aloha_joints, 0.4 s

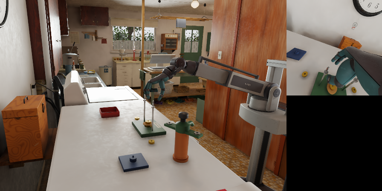R joints -8 104 196 5 -57 17, 811 158 1141, 17 29 -94, 98 -9 15, 43, tips 15 18 122, 24 76 123, 6 76 123, -8 31 78, -18 32 70. Torso joints 618. Base. Camera 1054 1158 1414, -18 -95 -25, -98 18 2
[-0.144, 1.821, 0.196, 0.093, -0.997, 0.303, 0.47, 0.015, 0.018, 0.122, 0.024, 0.076, 0.123, 0.006, 0.076, 0.123, -0.008, 0.031, 0.078, -0.018, 0.032, 0.070, 0.618, 0.000, 0.000, 0.000]

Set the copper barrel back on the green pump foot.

[-0.222, 1.819, 0.140, 0.029, -0.848, 0.662, 0.47, 0.015, 0.018, 0.122, 0.024, 0.077, 0.123, 0.006, 0.076, 0.123, -0.008, 0.031, 0.078, -0.017, 0.032, 0.070, 0.618, 0.000, 0.000, 0.000]
